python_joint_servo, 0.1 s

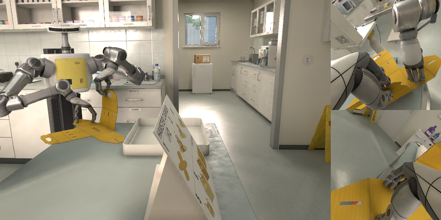R joints 41 49 -52 134 48 -72 24, 511 -88 839, 4 -4 -100, 54 84 -1, 69, tips 12 8 134, 25 94 136, 7 93 135, -11 94 131. L joints 70 28 -37 94 89 -92 -17, 625 -13 1003, -6 8 -100, 1 100 8, 0, tips 17 -37 131, 23 -49 132, 5 -50 130, -11 -53 132. Torso joints 646. Base. Camera 1968 -654 1236, -76 61 -22, 63 78 -2
right.servo_j([0.710, 0.851, -0.902, 2.345, 0.831, -1.256, 0.424])
right.gripper.move(0.069)
right.move_thumb(0.012, 0.008, 0.134)
right.move_index(0.025, 0.094, 0.136)
right.move_middle(0.007, 0.093, 0.135)
right.move_ring(-0.011, 0.094, 0.131)
left.servo_j([1.227, 0.496, -0.651, 1.641, 1.555, -1.599, -0.296])
left.gripper.move(0.000)
left.move_thumb(0.017, -0.037, 0.131)
left.move_index(0.023, -0.049, 0.132)
left.move_middle(0.005, -0.050, 0.130)
left.move_ring(-0.011, -0.053, 0.132)
torso.move(0.646)
base.move(0.000, 0.000, 0.000)

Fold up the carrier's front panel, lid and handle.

right.servo_j([0.717, 0.844, -0.916, 2.333, 0.834, -1.272, 0.423])
right.gripper.move(0.070)
right.move_thumb(0.011, 0.008, 0.134)
right.move_index(0.026, 0.095, 0.135)
left.servo_j([1.307, 0.412, -0.744, 1.561, 1.498, -1.635, -0.257])
left.move_thumb(0.019, -0.067, 0.118)
left.move_index(0.017, -0.027, 0.121)
left.move_middle(0.005, -0.042, 0.128)
left.move_ring(-0.011, -0.051, 0.132)
